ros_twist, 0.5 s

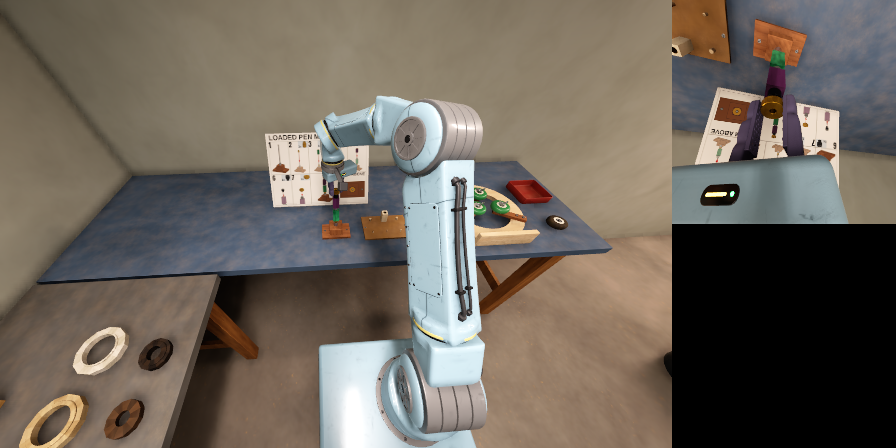R 590 150 1036, -2 0 -100, -45 89 1, 23. Camera 18 179 1507, 67 -5 -74, -7 -100 0

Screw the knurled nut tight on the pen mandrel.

twist: {linear: {x: 0.024, y: -0.002, z: -0.001}, angular: {x: -0.03, y: 0.00, z: -2.10}}
gripper: {position: 0.000}
